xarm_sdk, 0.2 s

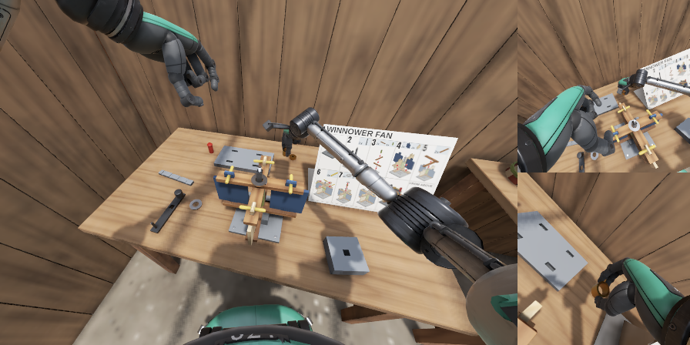R 660 -153 143, 1 -1 -100, 100 -6 1, 24, tips 15 28 124, 24 67 125, 6 67 125, -10 43 56, -22 41 51. L 455 68 451, -10 -37 -92, -96 27 -1, 35, tips 15 -13 111, 15 -81 112, 6 -44 74, -10 -40 66, -21 -39 59. Base. Head -3 41. Camera 123 -5 591, 68 -4 -73, -6 -100 1
right.set_servo_cartesian([659.6, -153.2, 142.8, 179.4, 0.4, 86.4])
right.set_gripper_position(209)
right.move_thumb(14.5, 28.4, 123.9)
right.move_index(24.4, 67.4, 125.1)
right.move_middle(6.1, 66.6, 124.8)
right.move_ring(-10.0, 42.8, 56.0)
right.move_little(-21.8, 41.4, 50.8)
left.set_servo_cartesian([454.9, 68.3, 450.6, -179.7, -22.6, -106.1])
left.set_gripper_position(311)
left.move_thumb(14.9, -12.5, 111.2)
left.move_index(15.3, -81.4, 112.2)
left.move_middle(6.5, -43.8, 74.1)
left.move_ring(-9.6, -39.9, 65.8)
left.move_little(-21.4, -39.1, 59.2)
base.move(0.0, 0.0, 0.0)
head.move(-3.4, 41.5)

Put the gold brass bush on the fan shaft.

right.set_servo_cartesian([632.9, -132.5, 187.3, 180.0, 0.2, 95.7])
right.set_gripper_position(76)
right.move_thumb(16.4, 46.8, 118.4)
right.move_index(22.4, 57.4, 122.6)
right.move_middle(6.0, 58.5, 121.9)
right.move_ring(-10.1, 42.5, 56.0)
right.move_little(-21.3, 41.1, 50.9)
left.set_servo_cartesian([454.8, 68.3, 450.4, -179.7, -22.5, -106.1])
left.set_gripper_position(308)
left.move_thumb(14.8, -12.5, 111.1)
left.move_index(15.5, -81.5, 111.4)
left.move_middle(6.1, -43.5, 73.8)
left.move_ring(-9.7, -40.5, 65.3)
left.move_little(-21.0, -39.1, 59.3)
